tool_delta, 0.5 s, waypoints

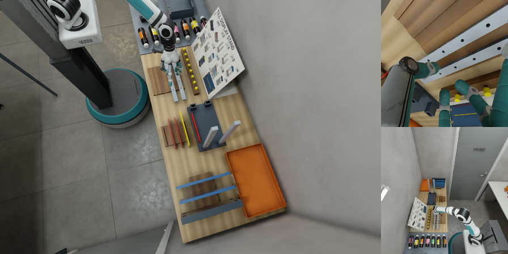R -73 918 631, 6 96 -28, 97 1 26, 37, tips 0 -27 147, 113 -36 129, 15 21 147, -15 22 146, -113 -36 129. Base. Camera 1026, 3 95 31, 100 -3 0

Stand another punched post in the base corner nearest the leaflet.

R559483549498534499499t500500500i500500500m500500500r500499501l500500500 B500500500
